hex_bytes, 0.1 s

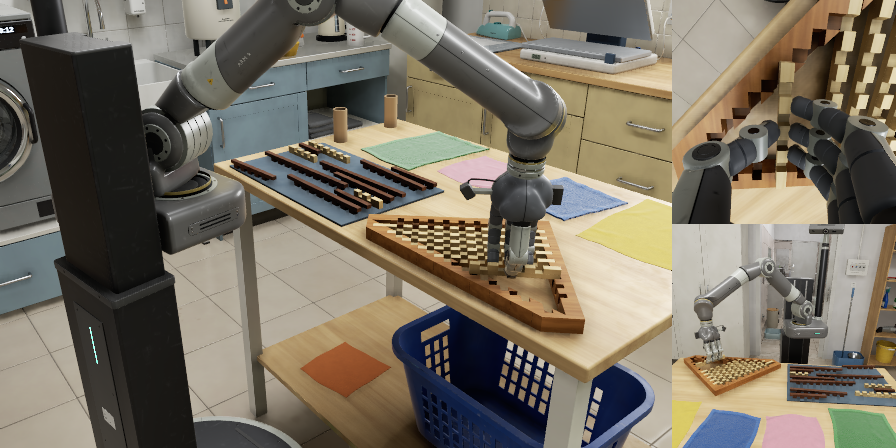R 300 552 1033, -1 100 10, 14 -9 99, 8, tips 0 -16 176, 30 15 178, 0 15 178, -30 15 178. Base. Camera 612, -1 42 91, 100 2 0

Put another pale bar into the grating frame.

7F580380C800800800FFF800800800800800800800800800800800800800800800
